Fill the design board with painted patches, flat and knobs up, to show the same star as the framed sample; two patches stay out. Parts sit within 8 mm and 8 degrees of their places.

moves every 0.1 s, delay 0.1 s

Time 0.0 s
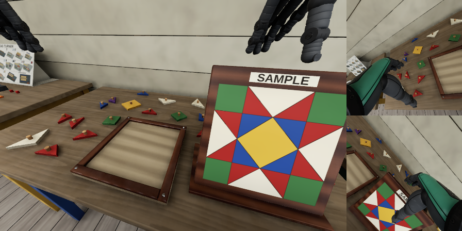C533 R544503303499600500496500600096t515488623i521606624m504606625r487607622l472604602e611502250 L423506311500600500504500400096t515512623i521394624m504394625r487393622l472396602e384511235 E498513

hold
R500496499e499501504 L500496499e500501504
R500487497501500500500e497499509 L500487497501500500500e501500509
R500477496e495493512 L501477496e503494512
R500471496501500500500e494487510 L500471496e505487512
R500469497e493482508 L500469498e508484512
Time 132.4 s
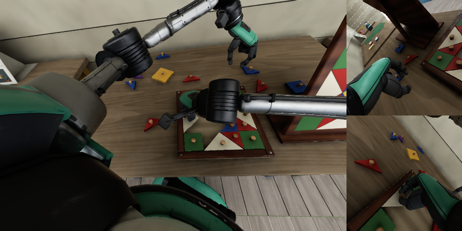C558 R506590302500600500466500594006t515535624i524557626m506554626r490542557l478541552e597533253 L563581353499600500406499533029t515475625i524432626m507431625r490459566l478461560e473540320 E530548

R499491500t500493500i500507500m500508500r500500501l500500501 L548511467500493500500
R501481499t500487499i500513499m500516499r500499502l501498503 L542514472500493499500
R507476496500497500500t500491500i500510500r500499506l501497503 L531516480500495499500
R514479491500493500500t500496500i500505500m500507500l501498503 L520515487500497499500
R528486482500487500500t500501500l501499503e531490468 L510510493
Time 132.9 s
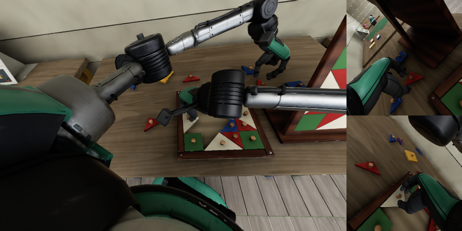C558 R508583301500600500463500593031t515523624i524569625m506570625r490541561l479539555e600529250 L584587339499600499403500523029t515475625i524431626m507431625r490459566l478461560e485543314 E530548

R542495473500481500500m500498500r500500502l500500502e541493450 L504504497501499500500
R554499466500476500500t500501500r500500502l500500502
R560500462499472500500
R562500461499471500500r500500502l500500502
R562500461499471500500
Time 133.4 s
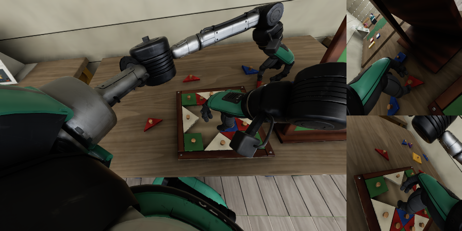C558 R531581286500600500432500573029t515525624i524568625m506569625r490541565l479538558e619528216 L585589338500600500402499522029t515475625i524431626m507431625r490459566l478461560e485543314 E530548

R562498461499471500500
R561497461499471500500l500501501
R557495463499473500500
R551495467499476500500
R541496474498480500500
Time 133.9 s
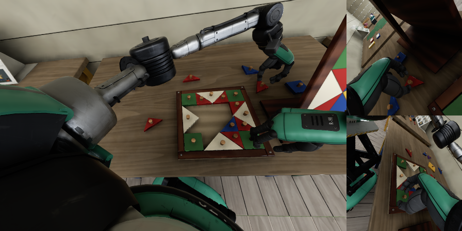C558 R561579267500600501406499534029t515525624i524568625m506569625r490541566l478539560e621530185 L585589338500600500402500522029t515475625i524431626m507431625r490459566l478461560e485543314 E530548

R530497482498485500500
R517499490
R506500496499497500500
hold
hold
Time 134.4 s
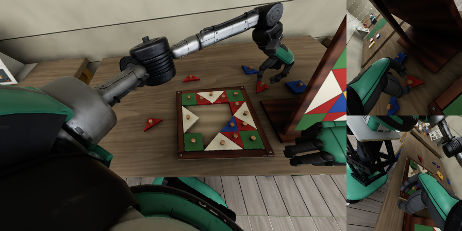C558 R571578261499600501402499517029t515525624i524568625m506569625r490541566l478539560e620530180 L585589338500600500402500522029t515475625i524431626m507431625r490459566l478461560e485543314 E530548

hold
L498507500t500494500i500506500m500505500e498500501
L497513500
L497515501t500494500i500506500m500505500
L499512500t500495500i500506500m500505500
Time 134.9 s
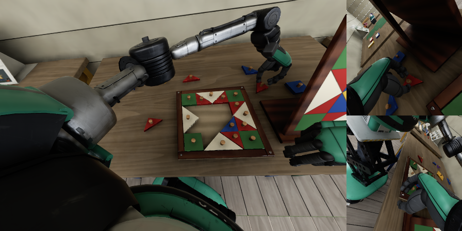C558 R571578261499600500402499517029t515525624i524568625m506569625r490541566l478539560e620530181 L585593338500600500402499522020t515471625i524437626m507435625r490459566l478461560e485545314 E530548

Lt500495500i500506500m500505500
Lt500495500i500506500m500505500
Lt500495500i500507500m500505500
Lt500495500i500507500m500505500
Lt500498499i500503499m500501499
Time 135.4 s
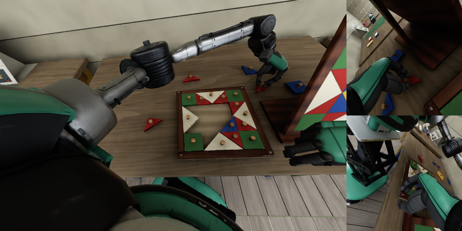C558 R571578261499600500402499517029t515525624i524568625m506569625r490541566l478539560e620530181 L584595338500600500402500522007t515465625i524444626m507442626r490459566l478461560e485545314 E530548

Lt501494498i499503498m499502499l501500499
Lt501490497i499503498m499503498r500500497l501500497
L500499500t501492498i499502499m500503499
L500492500i499503499r500500497
L499484499i499504499r500500497l500500498
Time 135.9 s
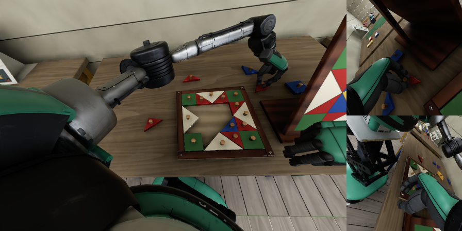C558 R571578261499600500402499517029t515525624i524568625m506569625r490541566l478539560e620530181 L584595338500600500402500522004t515463625i524445626m506442625r490460563l479461557e485545314 E530548

L493478498500501500500l500500498
L484477496500502500500
L470476492500504500500t501493498m499504499r500499498l500499498
L457477487499505500500t501492497i499504498r500499498
L444484481499507500500m500504498e441501515
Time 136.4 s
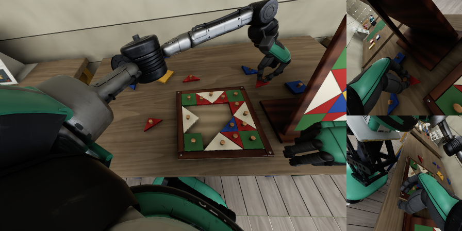C558 R571578261499600500402499517029t515525624i524568625m506569625r490541566l478539560e620530181 L576584336500600501403500526004t515463625i524446626m506443626r490459560l479460554e472543320 E530548

L437491475499509500500r499499498l500499499e435502511
L434497469499510501500l500499499
L435500466499510501500
L438501463499509501500
L440501459499509501500
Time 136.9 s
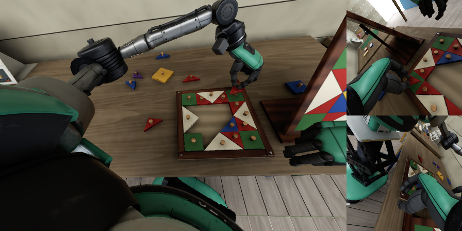C558 R571578261499600500402499517029t515525624i524568625m506569625r490541566l478539560e620530180 L546580322501600501408500539004t515463624i524446625m507443625r490458558l478459553e440545321 E530548

L442501455499510501500e446496486
L445501453499510501500e449492483
L451500453499509501500
L459501456499508501500
L470504466499506501500
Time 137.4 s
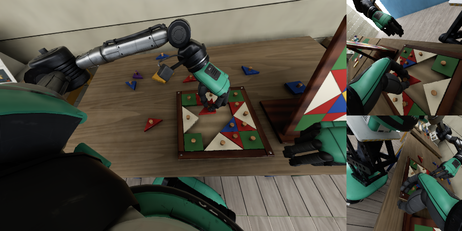C558 R571579261499600500402499517029t515525624i524568625m506569625r490541566l478539560e620531181 L519581300501600501415500553004t515463624i524446625m507443625r490458558l478459553e416543313 E530548

L480508477498504501500
L490506488
hold
hold
L500500500
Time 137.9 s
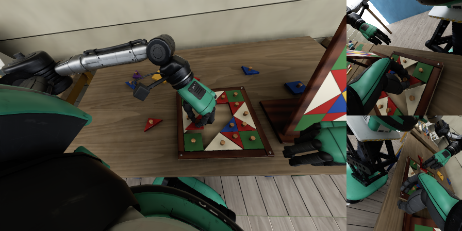C558 R571579261499600500402499517029t515525624i524568625m506569625r490541566l478539560e620531181 L512583292500600500418500557004t515463624i524446625m507443625r490458558l478459553e411542310 E530548

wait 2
L499505501498500498500
L498509501497500496500
L498512501497500497500
L499511500
L500511500
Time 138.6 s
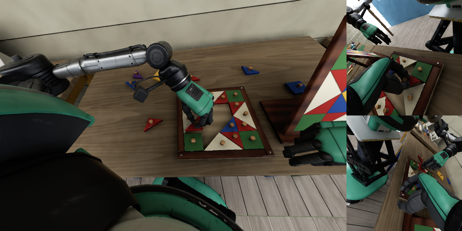C558 R571579261499600500402499517029t515525624i524568625m506569625r490541566l478539560e620531181 L512586292503600496418505557004t515463624i524446625m507443625r490458558l478459553e409543308 E530548

L500509500
L498508499
L496506498500500499500
L496505497
L497504498
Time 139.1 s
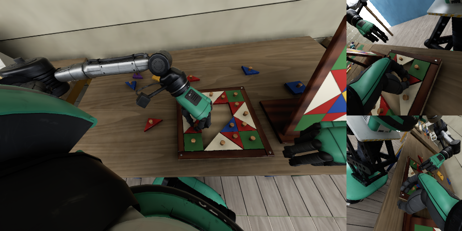C558 R571579261499600500402499517029t515525624i524568625m506569625r490541566l478539560e620531181 L511591291504600496418506557004t515463624i524446625m507443625r490458558l478459553e407544307 E530548

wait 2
Lt500494499i499502500m500503499
L499501500t500498500i500501500m500501500
Lt500501500i500499500m500499500
Lt500502500i500498500m500499500
Lt500503500i500497500m500498500
L500500500t500504500i500497500m500497500
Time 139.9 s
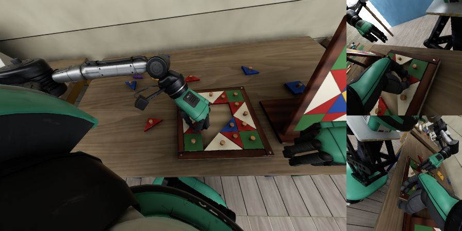C558 R571579261499600500402499517029t515525624i524568625m506569625r490541566l478539560e620531181 L510591291504600496418506557005t515464624i524445625m506442625r490458558l478459553e407544307 E530548

L500491499t500508500i500491500m500493500r500500501l500500501
L499481500t500514500i500485500m500488500r500501504
L498475505501496501500i500488500m500491500l501503503
L496476513501491501500t500505500i500494500m500496500r500500504l501502504
L492483524501483501500r500499503
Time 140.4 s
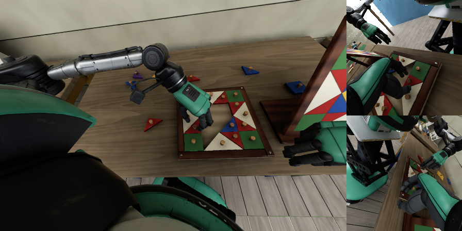C558 R571579261499600500402499517029t515525624i524568625m506569625r490541566l478539560e620531181 L509583293504600497415504552031t515477624i524431625m507430625r490459562l479461556e405541306 E530548

R498500501 L488491534500475501500t500498500m500501500r500500502
R489501504500501499500 L484497542500468501500r500500502l500500502
R478502509500503499500 L481500545500465501500i500501500
R463503515500504500500e505498527 L478500545501463501500r500500502l500500502
R451504520500506500500e505497539 L476500544501463502500r500501501
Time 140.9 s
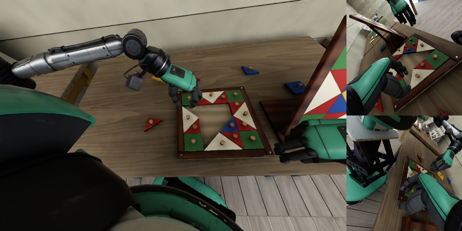C558 R563579264500600500402500521029t515525624i524568625m506569625r490541566l478539560e621530187 L501581313503600499400503502028t515475624i524432625m506431625r490459565l478461559e395533296 E530548

R440504523500507500500e503498552 L474500542500463502500
R434503526501508500500e499498561 L472499540500463501500
R431502527501508500500e492496570 L469500537500462501500
R430500527501509501500e483494573 L468500536500462501500
R430499527501509501500e476492573 L465500534500463501500
